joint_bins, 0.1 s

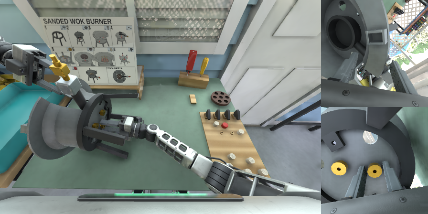R joints 15 -3 -54 73 123 -35 -9, 335 241 84, 9 99 14, -20 16 -97, 32. L joints 94 70 -99 73 153 -102 17, 398 331 265, -28 -84 -46, 34 -53 77, 63. Torso joints 418. Base. Head 0 52. Camera 115 0 496, 62 0 -79, 0 -100 0

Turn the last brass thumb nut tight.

131 129 124 127 135 129 158 9 128 128 128 128 128 128 128 145 128 128 128 128 128 128
